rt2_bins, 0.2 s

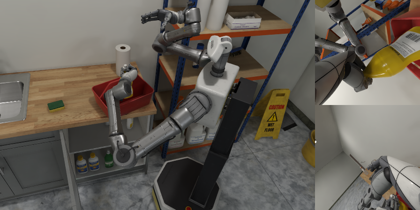R 427 48 1032, 19 97 -17, 98 -18 6, 104, tips 9 -10 133, 25 112 135, 7 113 135, -11 113 131. L 561 101 731, 85 -52 -6, 51 86 -6, 0, tips 17 -40 131, 18 -58 133, 7 -49 67, -11 -47 60. Camera -77 1084 1541, 28 -68 -68, -89 -46 9

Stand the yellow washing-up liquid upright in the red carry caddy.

0 128 128 128 128 128 128 0 128 128 128 128 128 128 128 128 128 128 128 128 144 101 127 127 128 139 255 128 128 128 128 128 128 128 128 128 128 128 128
